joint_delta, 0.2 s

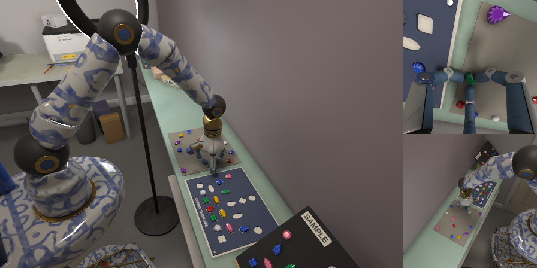R joints 6 39 -14 104 14 40 -80, 502 -136 844, -1 0 -100, 61 79 -1, 23, tips 0 -20 132, 17 9 132, -16 10 132. Torso joints 523. Base. Camera 43 -568 1467, 55 58 -60, 73 -68 1

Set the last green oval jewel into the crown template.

R500500500500500500500491t500505500i496498500m504498500 B500500500
